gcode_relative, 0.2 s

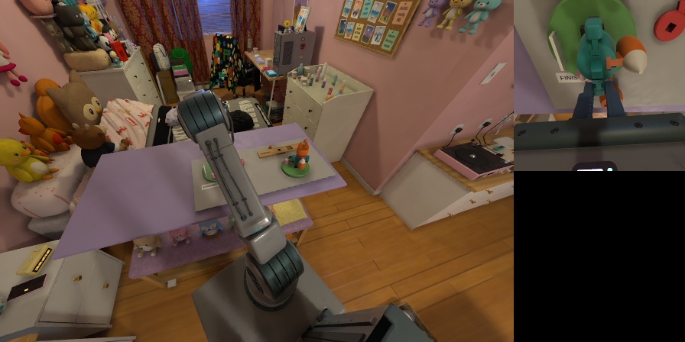R 584 -88 116, -28 7 -96, -25 -97 0, 16. Camera -12 103 681, 55 -40 -73, -59 -81 0

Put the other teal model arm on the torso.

G91 G1 X-0.2 Y-0.3 Z-5.0 A0.0 B0.0 C0.0 S0.4
